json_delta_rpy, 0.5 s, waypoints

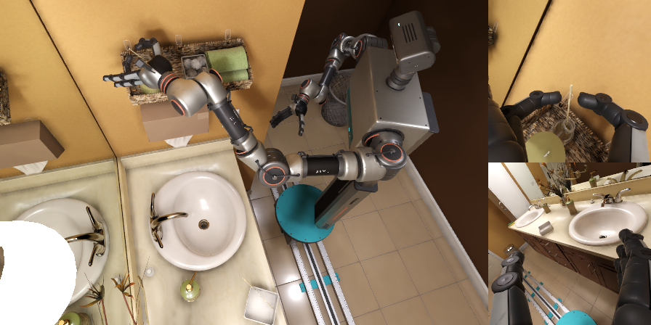R 337 -61 1119, 38 88 -28, 83 -46 -32, 126, tips 0 -75 145, 23 74 147, 0 74 147, -23 74 147. L 885 149 1645, 80 -60 0, -52 -70 49, 20, tips 0 20 129, 23 -102 129, 0 -18 130, -23 -102 129. Base. Camera 555 798 2271, -3 -49 -87, -99 -11 10

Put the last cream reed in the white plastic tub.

{"right": {"position": {"x": 0.2, "y": 0.2, "z": 0.2}, "rotation": {"roll": -0.1, "pitch": 0.0, "yaw": 0.2}, "middle": {"middle_x": 0.0, "middle_y": -0.1, "middle_z": 0.0}, "ring": {"ring_x": 0.0, "ring_y": -0.1, "ring_z": 0.0}}, "left": {"position": {"x": -0.1, "y": 1.0, "z": -0.4}, "rotation": {"roll": 0.0, "pitch": 0.0, "yaw": 0.2}, "grip": 0.09, "thumb": {"thumb_x": 0.0, "thumb_y": -5.0, "thumb_z": 0.0}, "index": {"index_x": 0.0, "index_y": 0.3, "index_z": 0.3}, "middle": {"middle_x": 0.0, "middle_y": 5.0, "middle_z": 0.0}, "ring": {"ring_x": 0.0, "ring_y": 0.4, "ring_z": 0.9}}, "base": {"forward": -0.3, "left": 0.5, "turn_left": 0.0}}
